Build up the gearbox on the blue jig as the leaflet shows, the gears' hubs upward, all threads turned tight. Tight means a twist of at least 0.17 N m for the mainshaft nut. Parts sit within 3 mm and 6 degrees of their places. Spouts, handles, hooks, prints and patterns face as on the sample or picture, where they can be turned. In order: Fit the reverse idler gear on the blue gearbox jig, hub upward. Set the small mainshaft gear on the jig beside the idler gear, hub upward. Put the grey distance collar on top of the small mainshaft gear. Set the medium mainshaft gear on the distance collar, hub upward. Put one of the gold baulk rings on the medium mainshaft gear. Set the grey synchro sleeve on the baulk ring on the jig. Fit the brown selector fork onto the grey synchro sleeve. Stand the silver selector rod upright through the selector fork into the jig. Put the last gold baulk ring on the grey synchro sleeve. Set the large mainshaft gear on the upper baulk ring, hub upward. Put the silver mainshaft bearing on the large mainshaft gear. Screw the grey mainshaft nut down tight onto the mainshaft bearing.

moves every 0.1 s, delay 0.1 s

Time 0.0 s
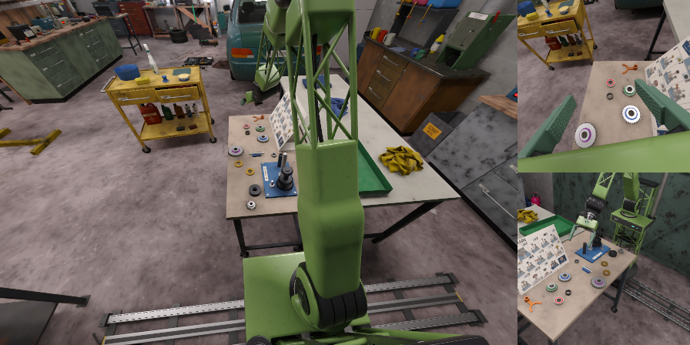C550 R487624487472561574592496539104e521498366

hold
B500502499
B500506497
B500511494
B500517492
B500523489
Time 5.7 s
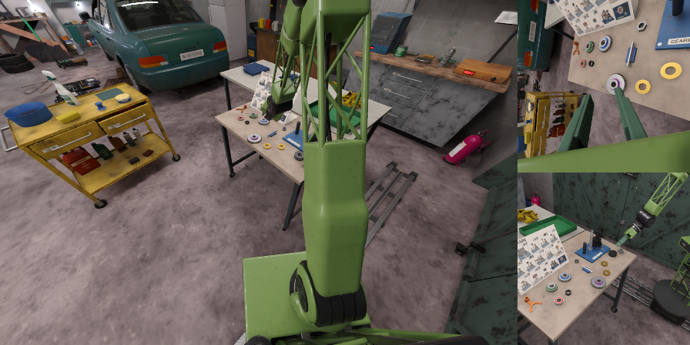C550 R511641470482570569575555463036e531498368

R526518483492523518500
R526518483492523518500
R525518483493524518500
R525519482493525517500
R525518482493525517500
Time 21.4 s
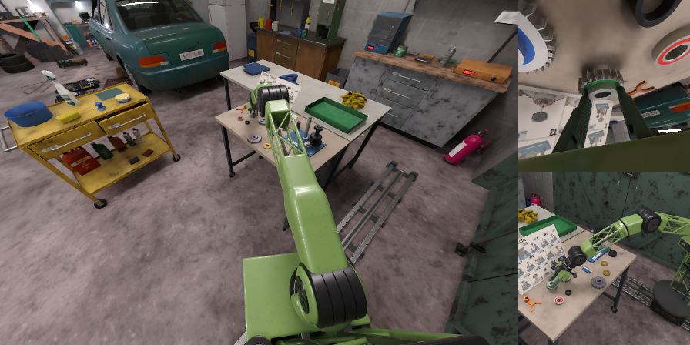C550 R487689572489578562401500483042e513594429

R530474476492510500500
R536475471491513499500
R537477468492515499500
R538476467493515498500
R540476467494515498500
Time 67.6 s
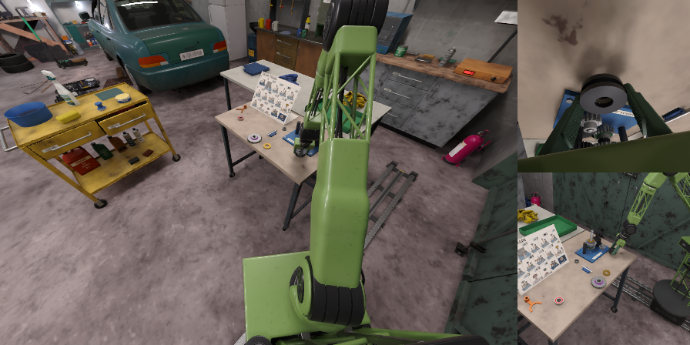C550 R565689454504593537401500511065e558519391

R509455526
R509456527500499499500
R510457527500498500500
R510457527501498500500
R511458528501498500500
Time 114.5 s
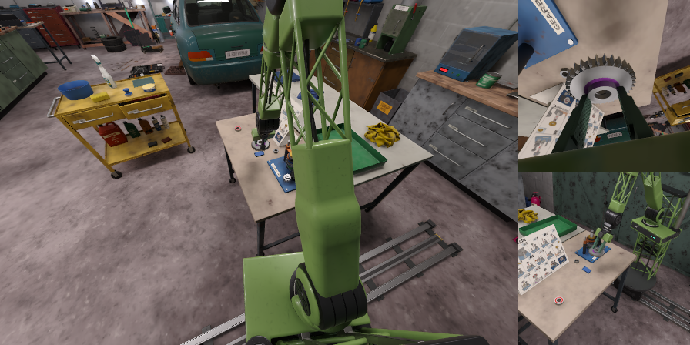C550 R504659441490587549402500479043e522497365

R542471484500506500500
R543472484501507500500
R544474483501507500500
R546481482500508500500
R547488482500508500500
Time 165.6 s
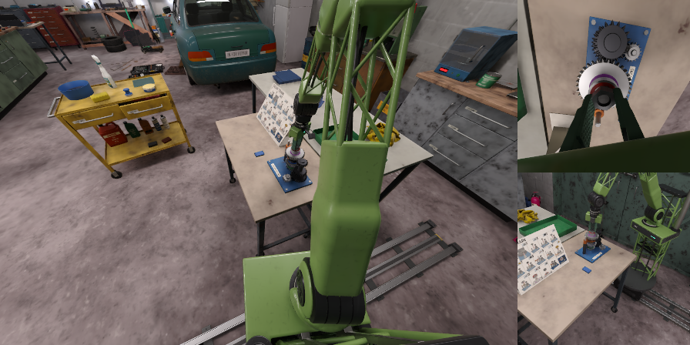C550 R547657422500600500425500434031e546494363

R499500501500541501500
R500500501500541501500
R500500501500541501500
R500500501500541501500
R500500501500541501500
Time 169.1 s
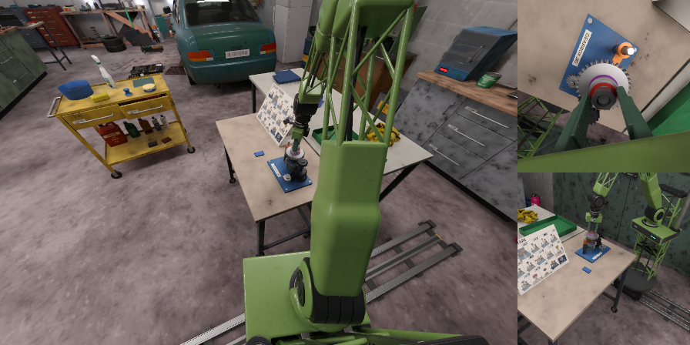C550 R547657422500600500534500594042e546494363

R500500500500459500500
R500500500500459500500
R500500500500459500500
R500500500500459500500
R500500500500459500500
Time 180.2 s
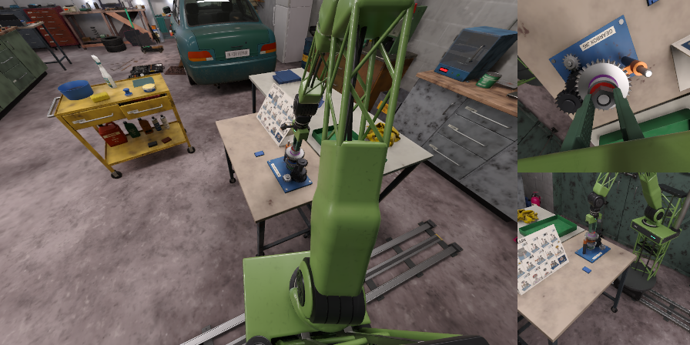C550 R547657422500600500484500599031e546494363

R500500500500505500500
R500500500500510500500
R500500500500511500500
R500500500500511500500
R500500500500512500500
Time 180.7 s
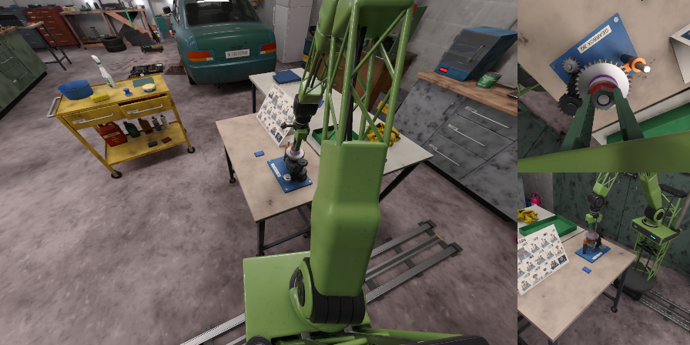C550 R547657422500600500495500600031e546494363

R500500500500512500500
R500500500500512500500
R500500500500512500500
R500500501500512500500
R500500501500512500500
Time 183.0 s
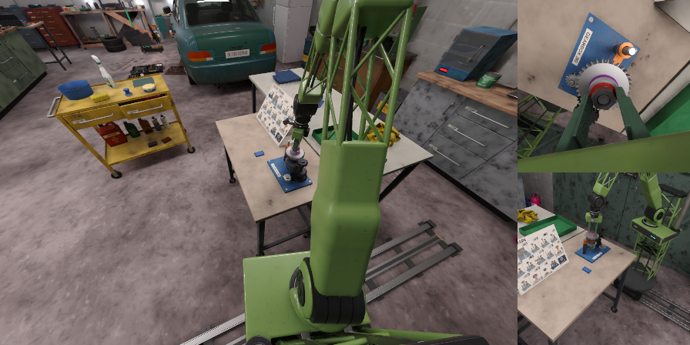C550 R547657422500600500540500592046e546494363

R500499500
R500494500
R500486499
R500474497
R500465493500500500524
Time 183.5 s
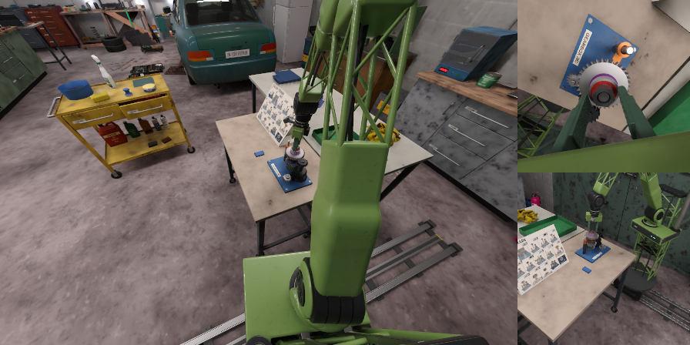C550 R547653421500600500541500591046e546491358

R500464481
R499467469
R499470464
R499474464
R500482473
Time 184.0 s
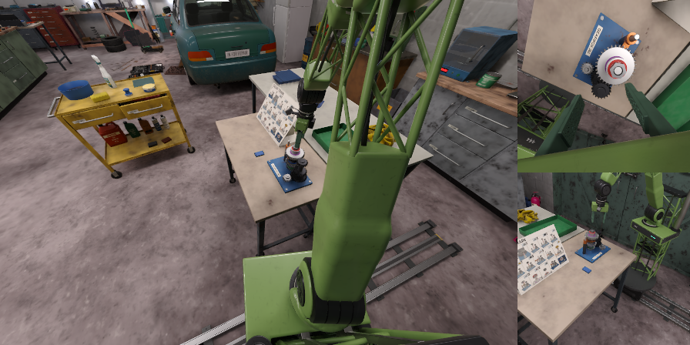C550 R547635408500600500541500591070e545478336

R500489484
R500496494
hold
hold
hold
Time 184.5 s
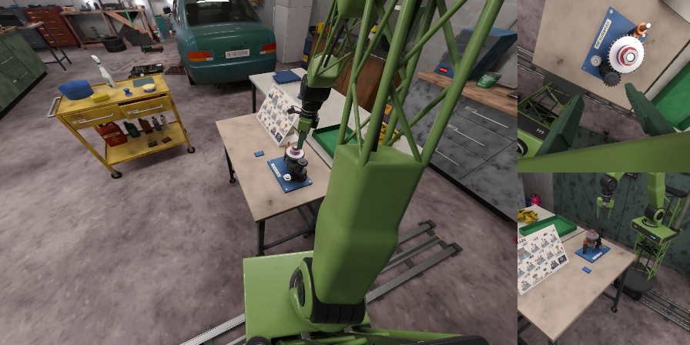C550 R547631402500600500541500591070e545476331

hold
hold
hold
hold
hold
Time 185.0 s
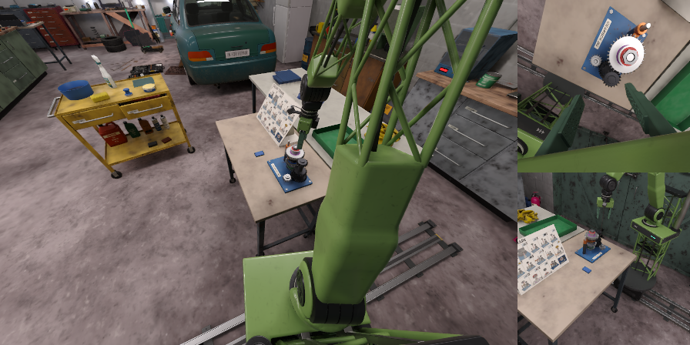C550 R547631402500600500541500591070e545476331

hold
hold
hold
hold
hold
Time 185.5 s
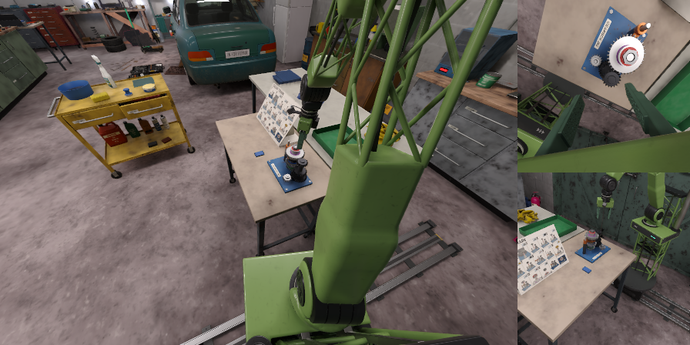C550 R547631402500600500541500591070e545476331

done
